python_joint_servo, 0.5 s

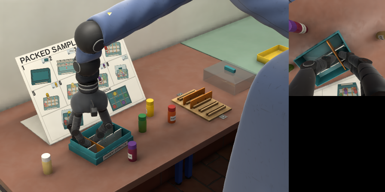R joints 109 -12 -105 90 -70 17 118, 616 339 46, 2 1 -100, 26 97 2, 16, tips 0 -16 177, 15 14 178, -15 32 178. Torso joints 551. Camera -566 768 916, 77 -40 -50, -47 -88 -2
arm.servo_j([1.901, -0.209, -1.835, 1.568, -1.227, 0.299, 2.052])
arm.gripper.move(0.016)
arm.move_thumb(0.000, -0.016, 0.177)
arm.move_index(0.015, 0.014, 0.178)
arm.move_middle(-0.015, 0.032, 0.178)
torso.move(0.551)

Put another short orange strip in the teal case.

arm.servo_j([1.977, -0.077, -1.823, 1.694, -1.226, 0.356, 1.791])
arm.gripper.move(0.017)
arm.move_thumb(0.000, -0.016, 0.176)
